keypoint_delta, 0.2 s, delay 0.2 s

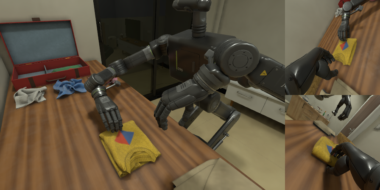R -110 443 496, 24 90 -36, 49 -43 -76, 46, tips 15 16 125, 21 77 126, 4 77 125, -13 78 122, -28 79 109. L 88 289 346, 0 100 0, 99 0 -12, 30, tips 15 -24 124, 21 -69 125, 4 -69 125, -12 -70 122, -28 -72 109. Base. Camera 471, 0 51 86, 100 0 0

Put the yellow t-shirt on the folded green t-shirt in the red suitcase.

R501505498508493489494506511t500507500i500492500m500492500r500491500l500492500 L500500500504500500495500501t500501500i500500500m500500500r500500500l499501501 B500500500
